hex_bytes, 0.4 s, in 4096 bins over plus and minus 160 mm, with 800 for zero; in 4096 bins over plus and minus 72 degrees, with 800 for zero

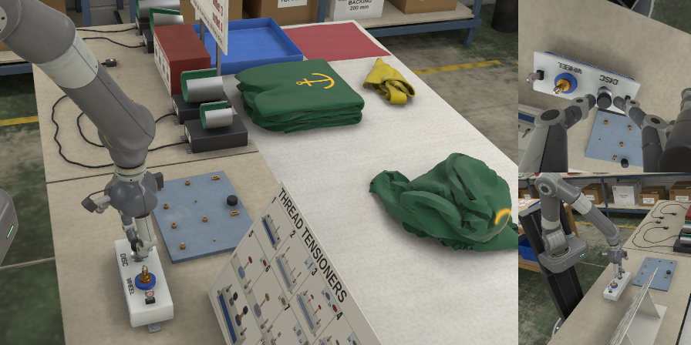R -211 910 992, 0 100 0, -55 0 84, 29, tips 0 -27 177, 30 124 157, 0 25 178, -30 124 157. Base. Camera 1872, 3 59 81, 100 -5 0

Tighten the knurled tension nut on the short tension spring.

8077FA7FF7FC7FD2BDD2A8008218008008008008007E3801800800800800800800
